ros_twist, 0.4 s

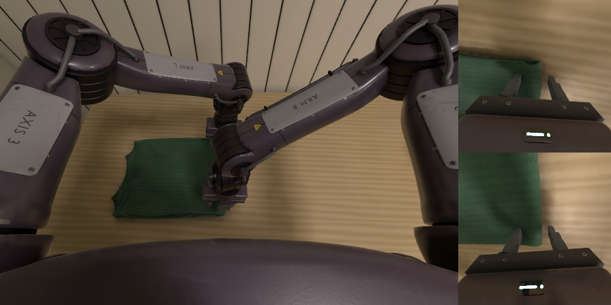R 301 24 30, 0 13 -99, 1 -99 -13, 55. L 508 28 29, 0 13 -99, 0 -99 -13, 57. Base. Head 0 58. Camera 125 0 600, 53 0 -85, 0 -100 0

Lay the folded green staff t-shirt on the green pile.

right_twist: {linear: {x: 0.000, y: -0.001, z: -0.023}, angular: {x: 0.00, y: -0.02, z: -0.02}}
right_gripper: {position: 0.055}
left_twist: {linear: {x: 0.001, y: 0.002, z: -0.022}, angular: {x: 0.00, y: 0.00, z: 0.00}}
left_gripper: {position: 0.057}
cmd_vel: {linear: {x: 0.000, y: 0.000}, angular: {z: 0.000}}
head: {pan: 0.00, tilt: 0.00}
